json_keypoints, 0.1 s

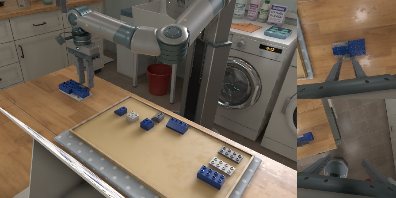R 655 -151 1113, 0 0 -100, 0 -100 0, 128. L 651 198 894, 0 0 -100, 43 -90 0, 41. Base. Camera 848 1099 1390, -40 -75 -53, -89 45 4
{"right": {"points": [654.5, -151.1, 1233.4, 654.6, -76.8, 1113.6, 654.6, -224.8, 1113.2]}, "left": {"points": [650.7, 197.5, 1013.9, 663.9, 170.4, 893.8, 637.5, 225.3, 894.0]}, "base": [0.0, 0.0, 0.000]}

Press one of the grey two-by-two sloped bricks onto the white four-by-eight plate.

{"right": {"points": [654.6, -151.0, 1233.3, 654.8, -76.8, 1113.4, 654.7, -224.8, 1113.2]}, "left": {"points": [661.9, 202.0, 1034.6, 674.9, 174.9, 914.5, 648.5, 229.8, 914.7]}}
